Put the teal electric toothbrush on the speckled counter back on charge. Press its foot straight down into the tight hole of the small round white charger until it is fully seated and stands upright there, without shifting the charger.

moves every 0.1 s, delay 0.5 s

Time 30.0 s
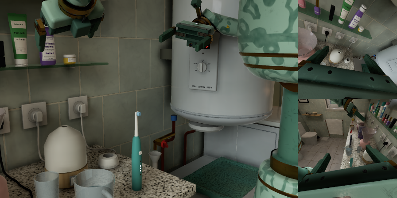C510 R522497456444534425417478552110e625486493 L452495415462548579579473555110e499449307

hold
R500501500 L500501500
R500505500e501500508 L500505500e495499500
R501511500e501503513 L500511500e493501500
R501516501e501509512 L501516500e493506501
R500520501e501512510 L501520500e494511501
R500524500e500515508 L500524500e495516502
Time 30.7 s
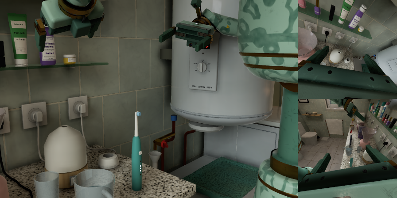C510 R522497456444534425417478552110e625486493 L452495415462548579579473555110e499449307

R500525500e500516506 L500525500e496518502
R500523500e500516505 L500522500e497517501
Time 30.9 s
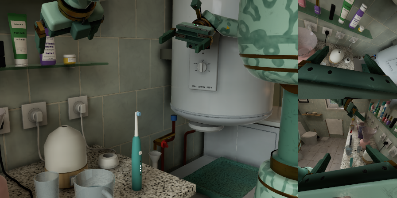C510 R522499456444534425417478552110e625486494 L452497415462548579579473555110e498449307

R500518500e500516505 L500518500e497515500
R501518500e500517505 L500518500e497515500
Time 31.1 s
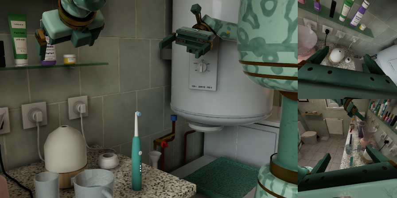C510 R522503456444534425417478552110e625488497 L452501415462548579579473555110e497450307

R501520500e500517505 L500520500e497516501
R500520500e500517504 L500520500e498517501
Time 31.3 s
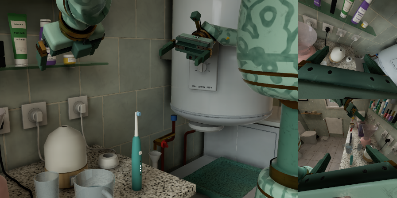C510 R522508456444534425417478552110e625491499 L452507415462548579579473555110e496453308

R500519500e500517504 L500519500e498516500
R500519500e500517504 L501520499e498517500
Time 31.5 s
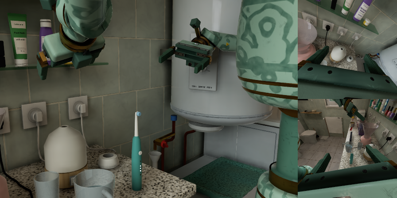C510 R522513456444534425417478552110e625495500 L452512415462548579579473555110e495458308

R501520500e500518504 L501521500e498517501
R501521500e500518504 L500520500e498518501
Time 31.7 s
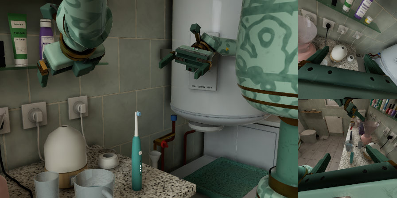C510 R522518456444534425417478552110e625499501 L452516415462548579579473555110e494461308

R500520500e500518504 L500519500e498517501
R500519500e499518504 L501519500e498516501
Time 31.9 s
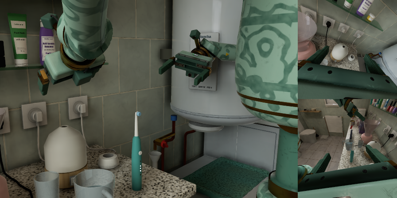C510 R522522456444534425417478552110e625503502 L452521415462548579579473555110e494465309

R500519500e500517504 L501519500e498516501
R501519500e500517504 L500519500e498516501
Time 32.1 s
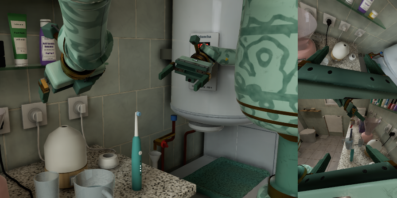C510 R522526456444534425417478552110e625506503 L452525415462548579579473555110e494468309

R501519500e500517505 L500519500e497516501
R500519500e499517505 L500519500e497516501
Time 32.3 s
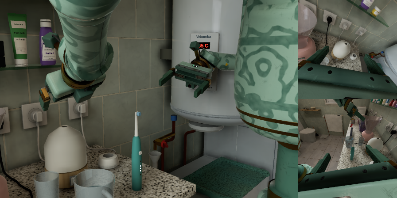C510 R522531456444534425417478552110e625510504 L452530415462548579579473555110e493472309

R500517499e499516506 L500517500e497514501
R500512499e499513507 L500512500e496509500
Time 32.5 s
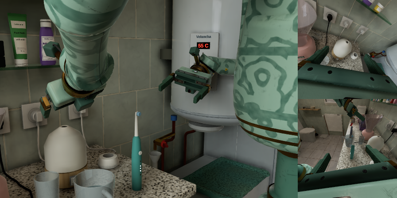C510 R522535456444534425417478552110e625514505 L452534415462548579579473555110e493476309

R500506500e499507506 L501507500e497504501
Re500501504 L501502500e498500500
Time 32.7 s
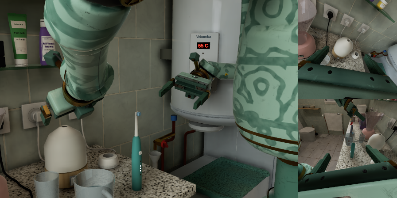C510 R522540456444534425417477552110e625518505 L452538415462548579579473555110e492480309

R501500500
hold
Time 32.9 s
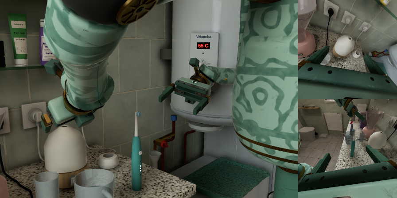C510 R522544456444534425417477552110e625522507 L452543415462548579579473555110e491483309

hold
R495506497500502498475
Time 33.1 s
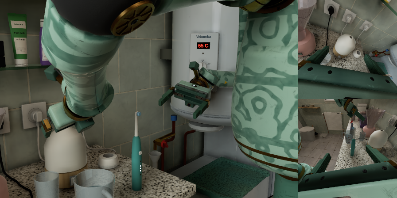C510 R522547456444534425417478552110e625525508 L452545415462548579579473555110e491486310

R490513492501503496500
R485521487502504493500
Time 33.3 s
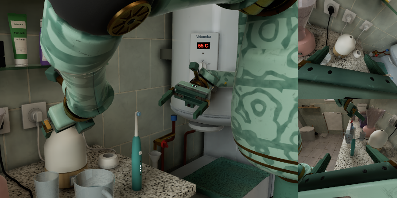C510 R522546456444534425417477552110e624525509 L452545415462548579579473555110e490486310

R481526484502506491500
R479529483502507491500
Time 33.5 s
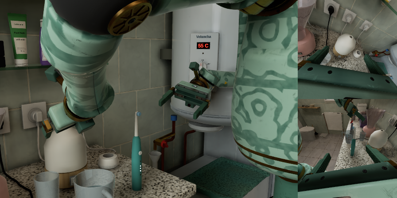C510 R522546456444534425417477552110e625525509 L452545415462548579579473555110e490485310

R478530483502507491500
R478530482502508490500
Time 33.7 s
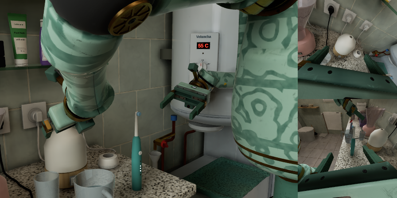C510 R520548455443535426418479553085e624526509 L452545415462548579579473555110e490485310

R479529482502508490500
R481526484502506491500
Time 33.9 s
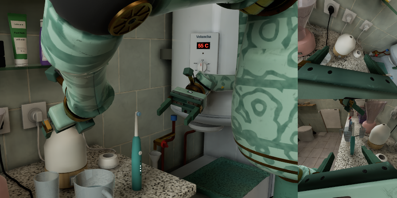C510 R517553452443540428418483555085e620527507 L452545415462548579579473555110e490486310

R484523487502505493500
R489516491502504495500
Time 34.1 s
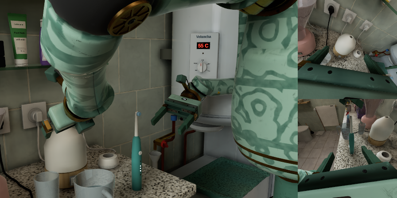C510 R512560448442545432420488559085e615528505 L452545415462548579579473555110e490486310

R493510494501503496500
R497505497
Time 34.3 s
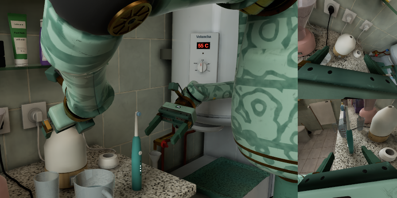C510 R507566444442550435423494564085e609530502 L452545415462548579579473555110e490486310

hold
hold
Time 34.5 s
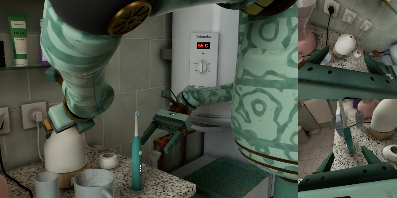C510 R502572440443554438426498567085e603531498 L452545415462548579579473555110e490486310

hold
R494502495500500500475
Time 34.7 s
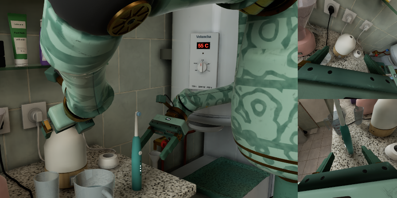C510 R500575438443557440427500569085e600531495 L452545415462548579579473555110e490486310

R487506489
R483508486
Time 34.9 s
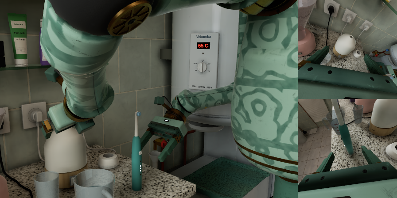C510 R500576438443557441428500569085e599532494 L452545415462548579579473555110e490486310

R482509485
R485507488
R490505491
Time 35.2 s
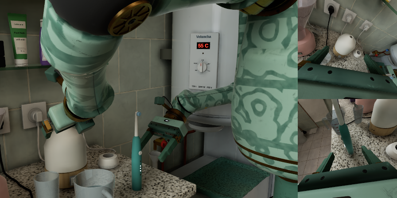C510 R500576438443557441428500569085e599532494 L452545415462548579579473555110e490486310

hold
R499500499
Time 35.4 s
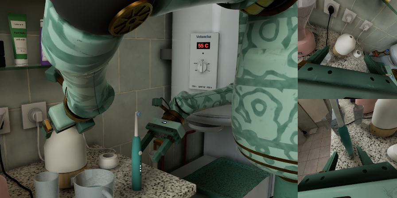C510 R497577436443557441428500569060e596532491 L452545415462548579579473555110e490486310

hold
R500500500500501500460
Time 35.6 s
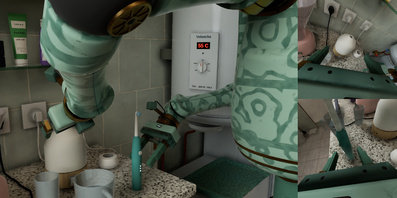C510 R493579432444557441428500569060e592532487 L452545415462548579579473555110e490486310

R501500500500501500460
R501500500500500500460
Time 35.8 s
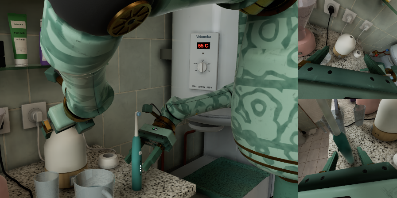C510 R490581430443557441428501569060e589532484 L452545415462548579579473555110e490486310

R500500500500500500472
hold
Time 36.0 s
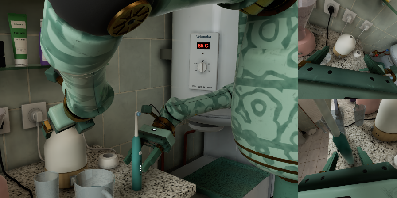C510 R490581430443557441428500569060e589532484 L452545415462548579579473555110e490486310

hold
R499492502
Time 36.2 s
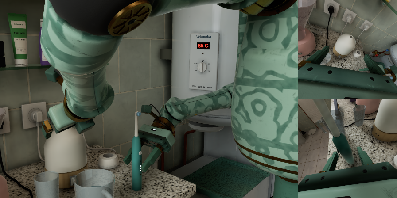C510 R490581430443557441428500570052e589532483 L452545415462548579579473555110e490486310

R498483504
R496474507
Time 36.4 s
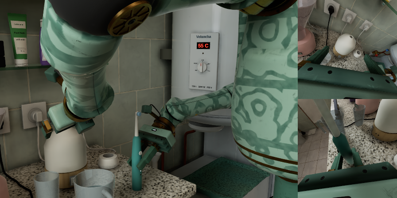C510 R490581430443557441428500570028e589532484 L452545415462548579579473555110e490486310

R493469512500502500500
R486474521500507500500
R480483531500512501500
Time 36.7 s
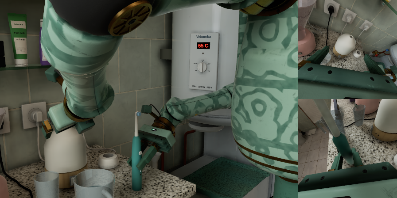C510 R490581430443557441428501570028e589532483 L452545415462548579579473555110e490486310

R477492538500515501500
R476497540500517500500
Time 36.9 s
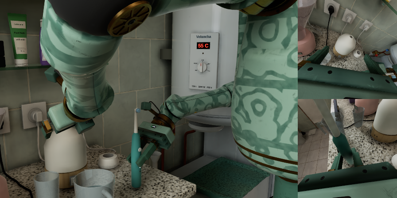C510 R489577431443558441429500570028e589531485 L452545415462548579579473555110e490486310

R475499540500517500500
R476499539500516501500e494501490
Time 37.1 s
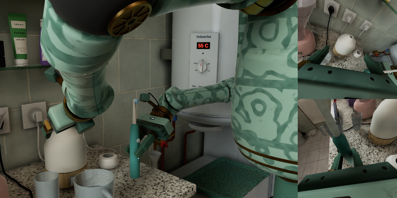C510 R488571433442558442429500571028e588529488 L452545415462548579579473555110e490486310

R477500537501515501500e493505483
R480502534501513500500e491505481
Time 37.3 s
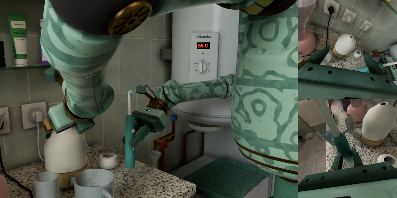C510 R484567440437558447436500577028e587527490 L452545415462548579579473555110e490486310

R483504530500510500500e489501484
R486505525500507500500e488495490
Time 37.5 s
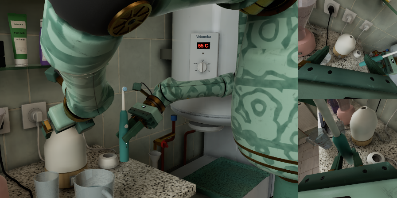C510 R478566449431558456446501584028e586527490 L452545415462548579579473555110e490486310

R490504518501504500500
R493502512501503500500
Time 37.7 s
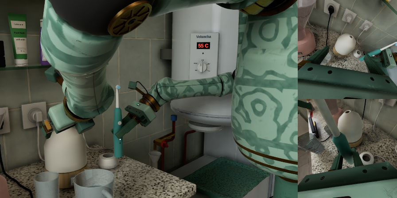C510 R473566458426557464456501590028e585526489 L452545415462548579579473555110e490486310

R497501506
hold
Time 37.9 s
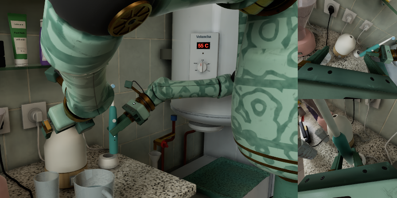C510 R468567465423557472465500594028e583527485 L452545415462548579579473555110e490486310

hold
hold
